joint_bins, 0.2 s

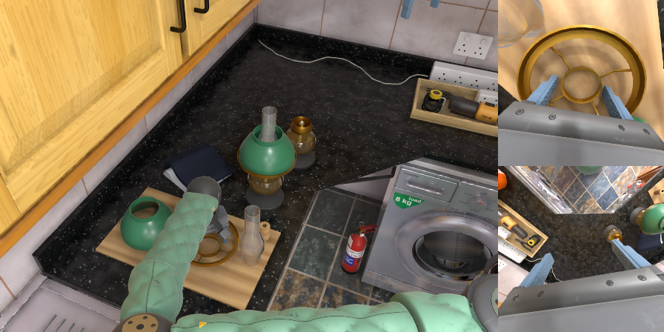R joints 140 48 -114 102 -56 98 -131, 689 -274 553, 0 0 -100, 0 100 0, 110. L joints 95 63 -113 108 -94 71 -146, 714 399 23, 0 0 -100, 20 98 0, 84. Torso joints 716. Base. Camera 53 752 1027, 58 -43 -69, -59 -81 1

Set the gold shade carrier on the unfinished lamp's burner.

128 128 128 128 128 128 128 255 128 128 128 128 128 128 128 149 128 128 128 128
